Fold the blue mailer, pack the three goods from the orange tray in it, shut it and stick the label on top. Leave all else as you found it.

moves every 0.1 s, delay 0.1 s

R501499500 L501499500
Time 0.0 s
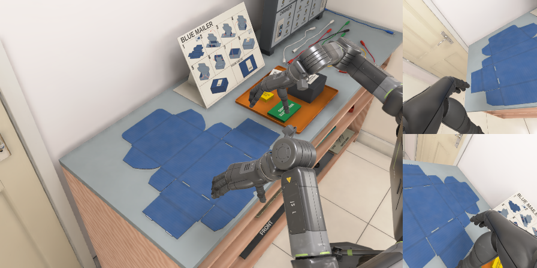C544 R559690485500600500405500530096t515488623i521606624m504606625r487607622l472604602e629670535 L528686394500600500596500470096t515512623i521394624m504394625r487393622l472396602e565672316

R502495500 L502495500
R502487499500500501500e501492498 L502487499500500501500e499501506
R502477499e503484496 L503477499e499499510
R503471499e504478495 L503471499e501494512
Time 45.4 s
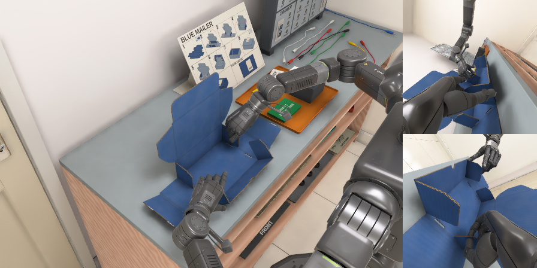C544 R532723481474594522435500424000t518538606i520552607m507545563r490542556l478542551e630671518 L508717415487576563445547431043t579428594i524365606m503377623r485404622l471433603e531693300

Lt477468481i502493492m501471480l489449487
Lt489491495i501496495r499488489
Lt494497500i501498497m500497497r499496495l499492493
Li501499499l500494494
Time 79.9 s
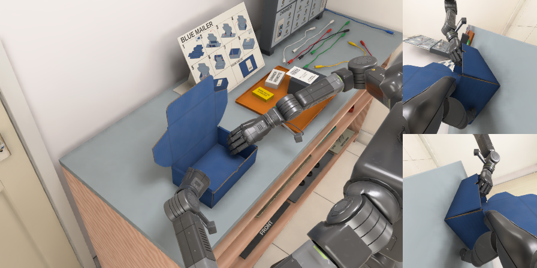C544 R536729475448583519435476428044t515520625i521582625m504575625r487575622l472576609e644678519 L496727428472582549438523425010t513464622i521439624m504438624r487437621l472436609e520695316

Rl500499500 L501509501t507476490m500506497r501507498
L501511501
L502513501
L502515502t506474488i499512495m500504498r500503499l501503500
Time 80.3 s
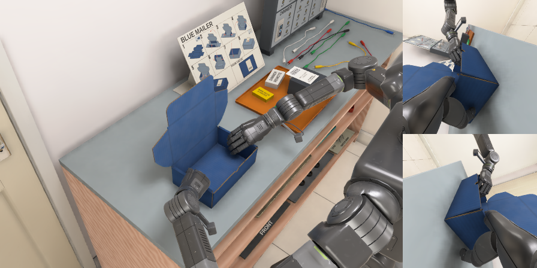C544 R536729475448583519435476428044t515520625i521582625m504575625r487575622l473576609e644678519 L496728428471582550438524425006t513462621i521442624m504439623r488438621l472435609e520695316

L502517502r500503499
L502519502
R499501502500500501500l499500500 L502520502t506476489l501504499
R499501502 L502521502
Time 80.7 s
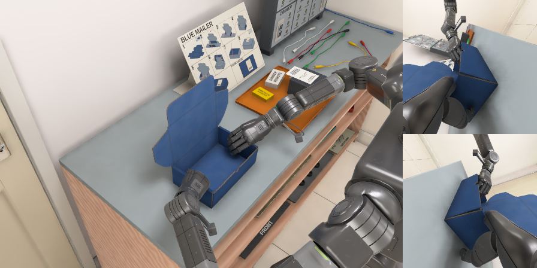C544 R536729475447583519435476428044t515520625i521582625m504575625r487575622l473576609e644679519 L496728427471582549439524424004t512460621i521443623m504440623r487438621l472434610e520695316

L502522502
Ll501504499
hold
Rl501500500 Ll501504499
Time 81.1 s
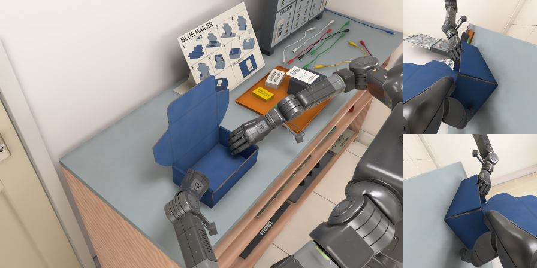C544 R537728475447582519436475428044t515520625i521582625m504575625r487575622l472576609e644679519 L496728428471582549439524424004t511460620i521443623m504440623r487437621l471434609e520695316

hold
Lt507482493i499508497m500502500r501503499l501503500
L501522500t506489497i500504499m500500501r500502500
L501523499t505494499i500501500m500499501r500501500l501502500
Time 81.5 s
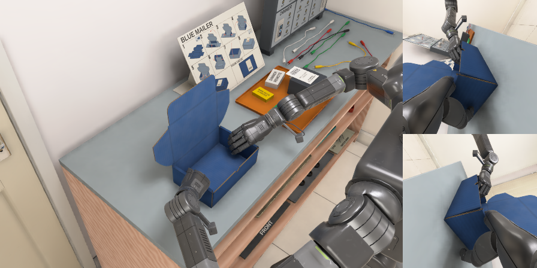C544 R537728475447582519436475428044t515520625i521582625m504575625r487575622l473576609e644679519 L496728428471582549439524424004t511460620i521443623m504439623r487437621l471433609e520695316

L501524499t505497500i500499500m500498500l501503499
L500524499t505499500i500499500m500498500
L500523499t505499500i500498500l501502500
Lt504500501m500498501l501501500
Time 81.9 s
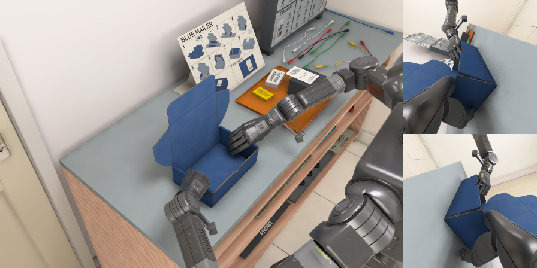C544 R537728476447582519435475428044t515520625i521582625m504575625r487575622l473576609e644679519 L496729428473583548440525424009t512463622i521441624m504437624r487437621l471434609e520696317

Lt503498501i500500501m500500501
Lt502498500
hold
Li500501500m500502500
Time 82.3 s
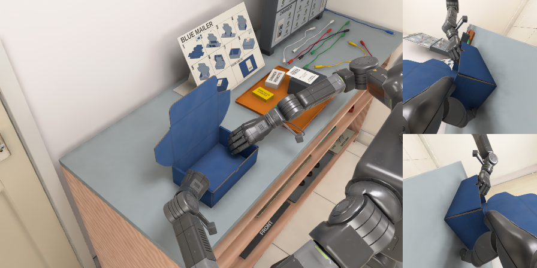C544 R537728476447582519435475428044t515520625i521582625m504575625r487575622l473577609e644679519 L496729428474584548440525424010t514464623i521441625m504437625r487437621l472434609e520696317

Rt500497500i500503500m500502500r500502500l499503500
R498497501i500503499l499504500 L500516500t501504501i500494501m500495501r500494501l500496501
R498491501i500503499l500503500 L500509500t501522503i500478503m500479502r500481502l499484501
R496477502499498495500 L500506500t501534502i500470502m500473501r500473501l499473498
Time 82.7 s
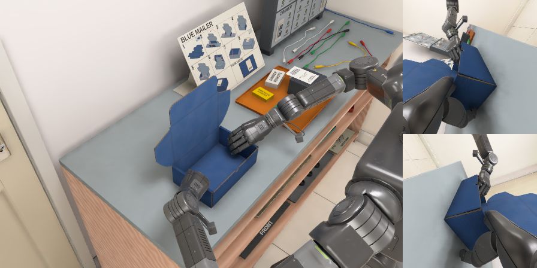C544 R537728476447583520435476428048t515518625i521585625m504576625r487577622l472580609e644678520 L497729428474584548440524424016t515467624i521437625m504435626r487434622l472431610e520696317

R495462502497496489500i500499501l500499500 L500505500t500532500i500471499m500473499r500473499l499476496
R494452501496495485500i500497501l500499500 L500503500t501525498i500482498l502486496
R494451499495495484500i500495501 L500500500t503520497l502494498
R491461493494498483500i500495500 L500485500497501499500t505516497
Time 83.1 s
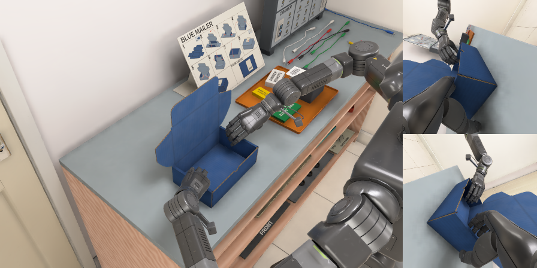C544 R535713476459590514436483425048t515517625i521584626m504577625r487577622l473579609e637659521 L496729428473583549439524425080t512499625i521404626m504404625r487404622l472404607e520695316

R485474486494503483500i500495500 L500464501491502496500
R480488481495507484500i500496500 L499448503488502494500t501500500e478477521
R478495479495509485500i500497500 L499445503486502492500t499494502e477476527
R478499479496510486500 L493456495488502489500t499493502l500501501
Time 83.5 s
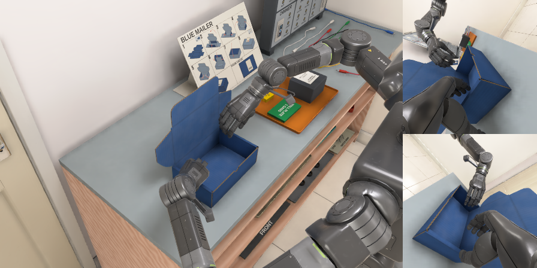C544 R529704470482598508430493429045t515517625i521578626m504577625r487577622l473579609e621652516 L496714428479590538438518423091t516509623i521403626m504403625r487403622l472402606e513688324

R478501479496510486500 L484470486491500486500
R481512482497508488500 L477484478495498483500l500500501
R487527486497506492500 L473492474497497482500
R494527493499503496500e486510492 L471497472499495483500
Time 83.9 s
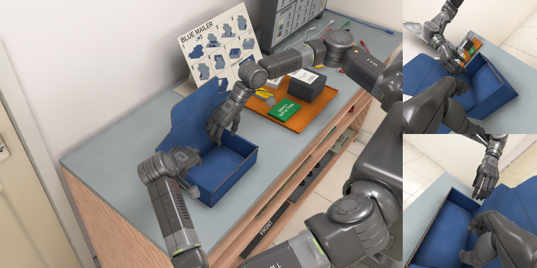C544 R522706463500600504422503438045t515517625i521577626m504577625r487577622l473579609e609651510 L491704423496596528441520422086t515504624i521403626m504403625r487403622l472403606e510684327

R499513498 L470499473501493484500
R501500500500500500500 L473501475503490488500
R502499500 L476503477505486493500
L478503480507484496500
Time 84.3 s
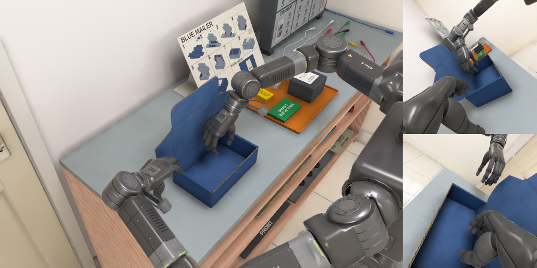C544 R520713461505600503420506440045t515517625i521577626m504577625r487577622l473579609e606653508 L478704411515594532458535416086t515504625i521403626m504403625r487403622l473404607e511684323

L479503481508483497500e509499477
L485502487505488498500
hold
L500499500
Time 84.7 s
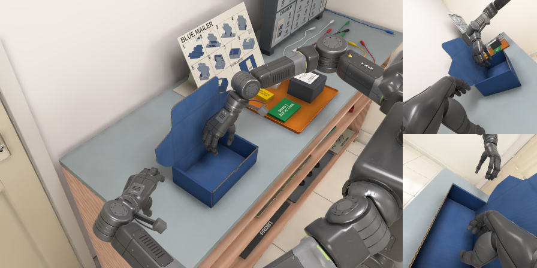C544 R520713461504600503420505440045t515517625i521577626m504577625r487577622l473579609e606653508 L470705404512590542476544413086t515504625i521403626m504403625r487403622l473404607e514684317

L502499501500500500500
hold
hold
L501499499
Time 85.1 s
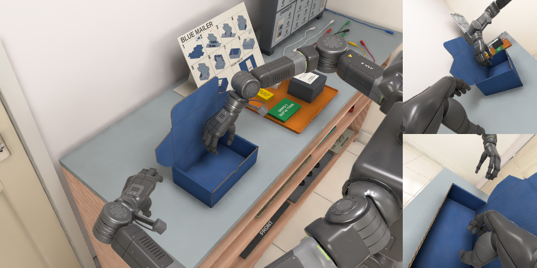C544 R520713461505600503420505440045t515517625i521577626m504577625r487577622l473579609e606653508 L470705404512590542477544413086t515504625i521403626m504403625r487403622l473404607e514684316

R503499500 L502498499
R504498500 L503498499
L504498500
L503498500
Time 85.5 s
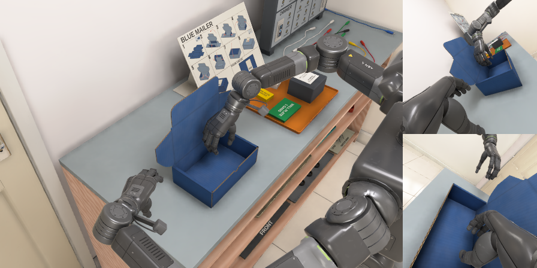C544 R521712461504600503420505440045t515517625i521577626m504577625r487577622l473579609e606653508 L470705404512590542477544413086t515504625i521403626m504403625r487403622l473404607e515683316

hold
hold
R502502500 L500499502
R501513498 L494498508502500500500
R501525497 L487498515503499499500
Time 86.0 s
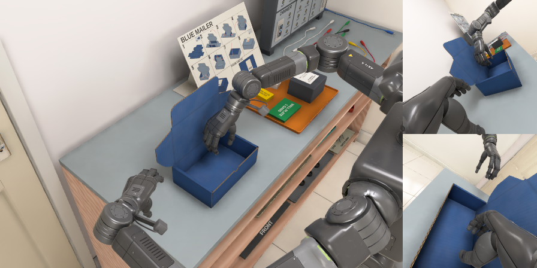C544 R521713461504600503420505440045t515517625i521577626m504577625r487577622l473579609e606654508 L470704404512590542477544413086t515504625i521403626m504403625r487403622l473404607e514684317

R501532497 L482498518504499499500
R501532500 L481498519504499499500
R501525500e498511498 L482498519504499499500
R502519500 L485498519505499499500
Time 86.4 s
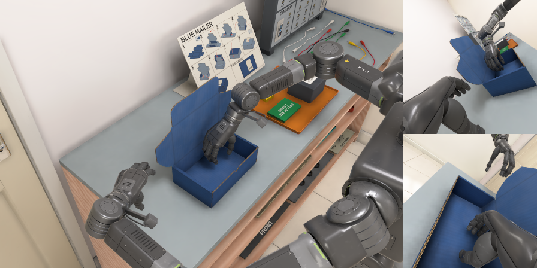C544 R520726460505600503420506440045t515517625i521577626m504577625r487577622l473579609e605661508 L462704412513587548478549416086t515504625i521403626m504403625r487403622l473404607e510686329

R502513500 L495498520505500500500
R501510500 L506500521504501500500
R502508500 L514500521504501499500
R503509500 L517501517504500499500
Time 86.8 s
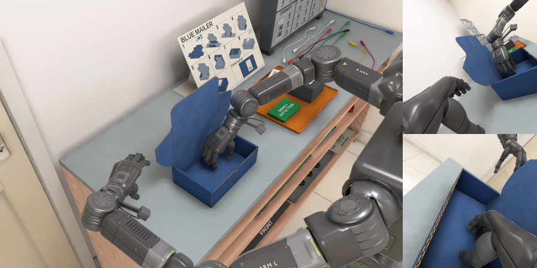C544 R520730460503600502420504440044t515517625i521575625m504576625r487577622l473579609e605663507 L461704420514584553478555419086t515504625i521403626m504403625r487403622l473404607e509689335

Ri500502500m500502500 L522502503e508507481
Ri500503501 L527502487501498500500
R503508501m500503501 L531502479499496500500
Ri500504501 L532501479498493500500
